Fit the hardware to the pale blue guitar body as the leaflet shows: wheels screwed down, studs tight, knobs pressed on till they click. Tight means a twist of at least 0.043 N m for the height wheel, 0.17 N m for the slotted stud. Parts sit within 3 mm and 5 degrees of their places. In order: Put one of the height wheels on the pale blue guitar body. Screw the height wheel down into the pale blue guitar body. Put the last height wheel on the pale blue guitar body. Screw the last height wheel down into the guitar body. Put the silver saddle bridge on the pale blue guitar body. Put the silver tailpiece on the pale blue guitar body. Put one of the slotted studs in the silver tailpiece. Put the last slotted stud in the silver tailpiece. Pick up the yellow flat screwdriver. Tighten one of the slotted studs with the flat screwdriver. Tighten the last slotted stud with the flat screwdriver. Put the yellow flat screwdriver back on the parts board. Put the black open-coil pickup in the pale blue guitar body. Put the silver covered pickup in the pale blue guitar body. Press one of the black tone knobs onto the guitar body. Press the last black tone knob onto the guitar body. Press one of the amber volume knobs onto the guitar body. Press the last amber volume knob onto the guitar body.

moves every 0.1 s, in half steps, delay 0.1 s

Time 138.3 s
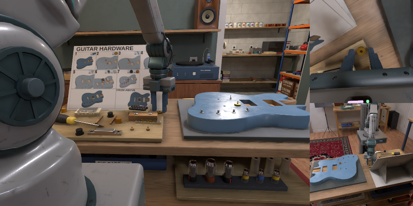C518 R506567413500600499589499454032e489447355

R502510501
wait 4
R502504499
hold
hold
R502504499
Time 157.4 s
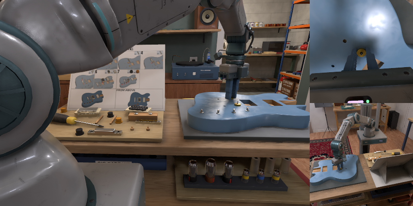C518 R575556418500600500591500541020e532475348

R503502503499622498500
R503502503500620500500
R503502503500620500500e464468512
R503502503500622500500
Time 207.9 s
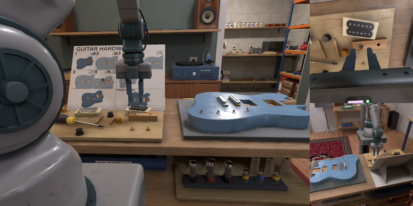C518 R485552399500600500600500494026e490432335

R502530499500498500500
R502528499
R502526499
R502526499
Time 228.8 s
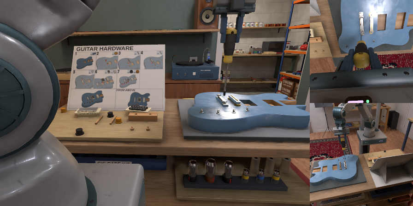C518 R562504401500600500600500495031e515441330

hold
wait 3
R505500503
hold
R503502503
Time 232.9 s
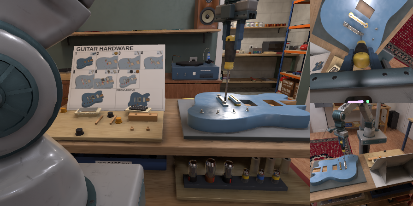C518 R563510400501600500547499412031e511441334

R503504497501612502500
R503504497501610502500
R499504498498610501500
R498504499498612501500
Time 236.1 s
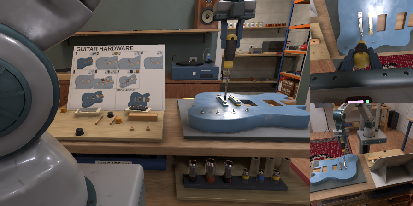C518 R562509401501600500600499495031e515442331

R502510501
hold
R504504501
hold
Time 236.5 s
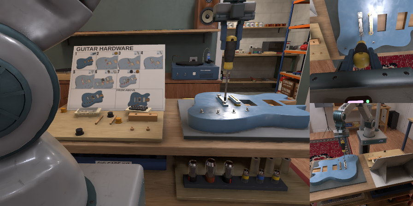C518 R562510401501600500600499494031e515442331

hold
R507504502500544500500e472478495
R506504500500590500500
R508504500500610500500
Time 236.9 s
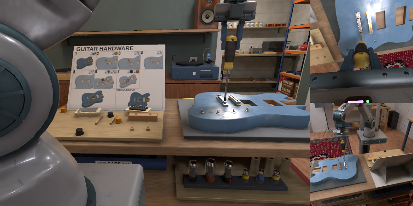C518 R563510401500600500596500474031e515442331

R506504498498610501500
R506504498498612501500
R505504496498612501500
R503504495498612501500
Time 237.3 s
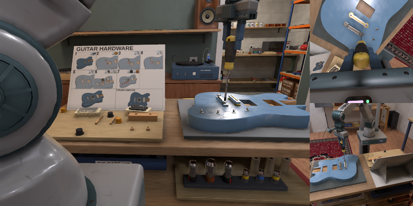C518 R563510400500600500547500412031e512441334

R501504496498610501500
R501504496498610501500
R499504498498612501500
R499504498498612501500e459478501
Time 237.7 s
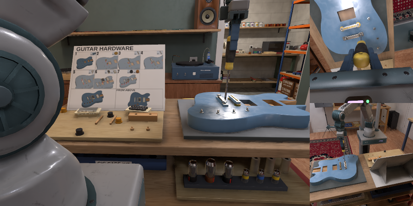C518 R563510399501600500469501405031e508440336

R498504499499610502500
R499504498499610502500
R498504501499612502500
R496504501499612502500
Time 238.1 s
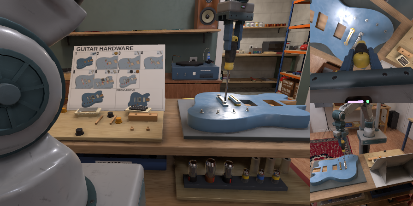C518 R563510398501600500410501457031e505440338

R496504501499604502500
R499500502499562502500
R501496502499514502500
R502494501499480502500
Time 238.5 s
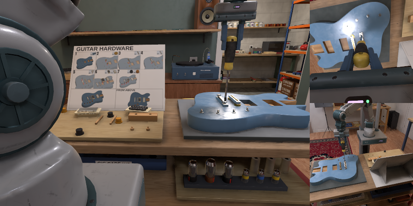C518 R562510399501600500401501514031e501440341

R502492501501460502500
R509498502501428502500
R509500502501398502500
R509502502500384500500
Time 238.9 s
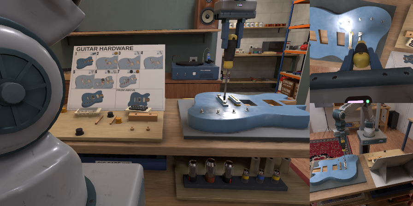C518 R562509398500600500403499474031e503440340

R507500504500380500500
R508500506500380500500
R508502506500382500500
R506502507501382502500
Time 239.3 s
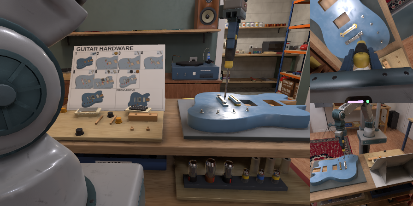C518 R563509399500600500457500409031e507440337

R504502507501380502500
R506502507500380500500e493482475
R504502507500380500500e493480475
R502500506500380500500
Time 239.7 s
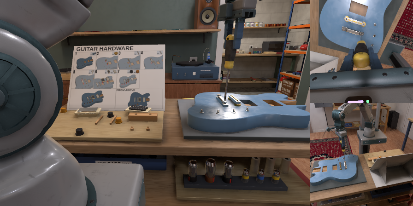C518 R563509400501600500542500409031e511441335

R500502506500380500500
R499504504498380501500
R499502504498390501500
R501502504501430502500
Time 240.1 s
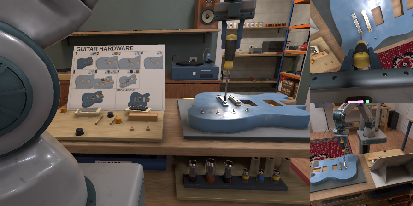C518 R563509401501600499596499473031e514441332

R502502501501472502500
R504502501
hold
hold
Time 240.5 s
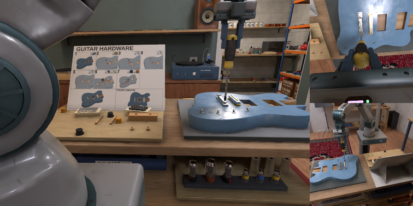C518 R562509401500600500600500495031e516442331

hold
R505504503
R503508503
R502510501
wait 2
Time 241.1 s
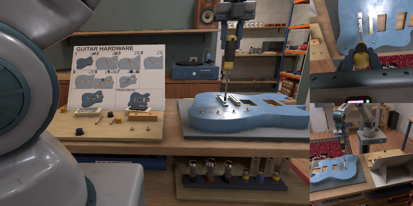C518 R562509401501600500600499494031e516442331

hold
R504502501
R504498501
hold
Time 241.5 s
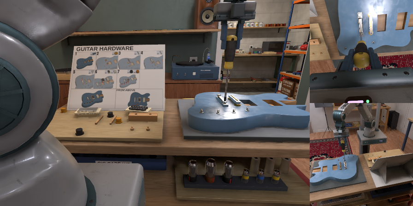C518 R562509401500600500600500494031e515442331

hold
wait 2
R503502503
R503506503
R503510503
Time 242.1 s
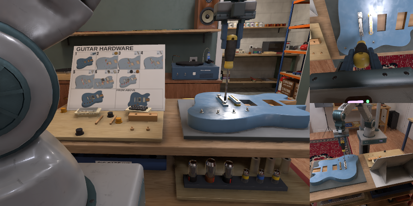C518 R562509401500600500600500494031e516442331

hold
R504508501
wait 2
R504502501
R504498501
hold
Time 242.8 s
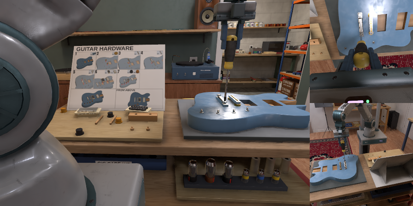C518 R562509401500600500600500494031e516442331

R502498501
hold
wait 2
R503504503
R503508503
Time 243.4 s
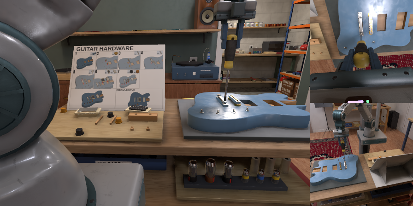C518 R562509401500600500600500494031e515442331

R504510501
R504508501
hold
hold
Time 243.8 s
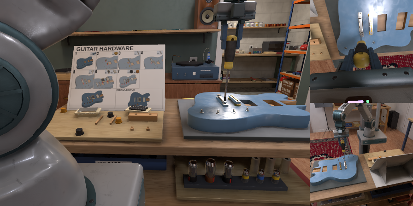C518 R562509401500600500600500494031e516442331

R505504503
R505498503
hold
hold
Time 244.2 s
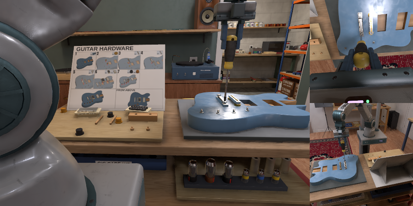C518 R563509401500600500600500494031e516442331

hold
hold
R503502503
R503504503
R503508503
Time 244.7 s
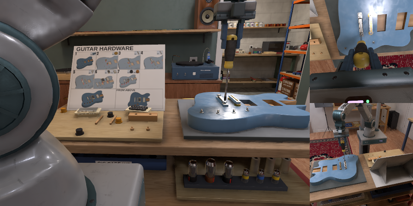C518 R562509401500600500600500494031e516442331

R502510501
hold
hold
hold
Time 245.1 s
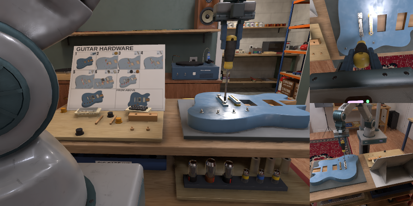C518 R562509401501600500600499494031e515442331

R505504503
R505500503
R502498501
R502498501
hold
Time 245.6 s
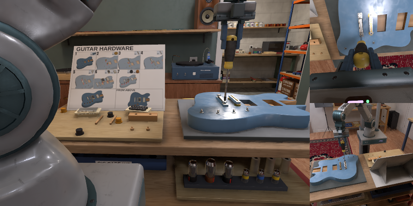C518 R562509401500600500600500494031e516442332

hold
R505502503500506500500
R505504505500510500500
R505508505500508500500
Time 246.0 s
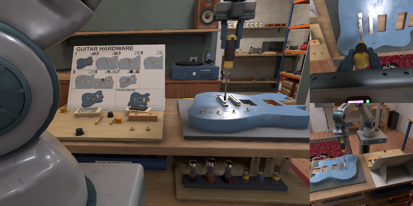C518 R562509401500600500600500493031e516442332

R505510503
hold
hold
R505510503
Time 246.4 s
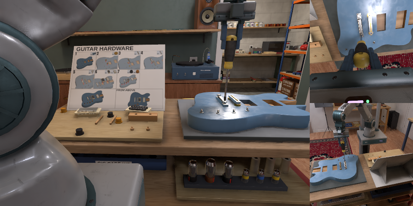C518 R563509402500600500599500489031e516442332

hold
R505508503
R505504503
R505500503
R502498501
R502498501
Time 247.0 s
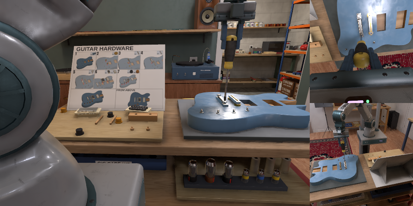C518 R563509402500600500599500489031e516442332

hold
hold
R504504501500488500500
R501504498500478500500
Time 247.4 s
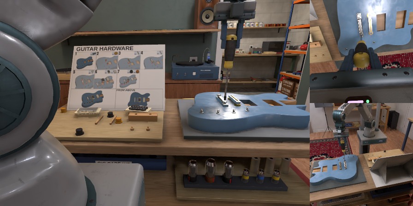C518 R563509402500600500599500489031e515442332

R501506498500484500500
R502508499
R503510503
hold
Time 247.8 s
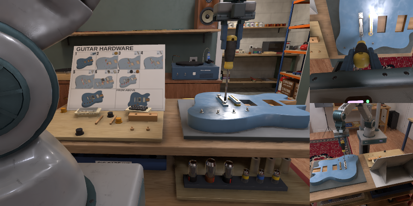C518 R562509401501600500600499499031e516442331

hold
hold
R504504501
R504500501
hold
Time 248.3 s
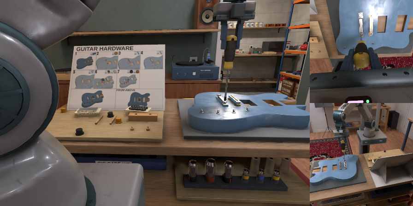C518 R562509401501600500600499499031e516442331

R502498501
hold
hold
R504502501500508500500
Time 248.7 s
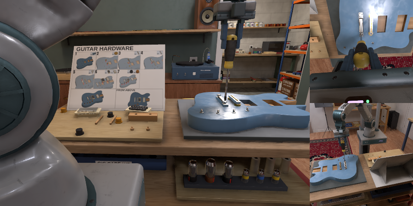C518 R562509401501600500600499499031e515442331

R504504501500516500500
R502508501
R502510501
hold
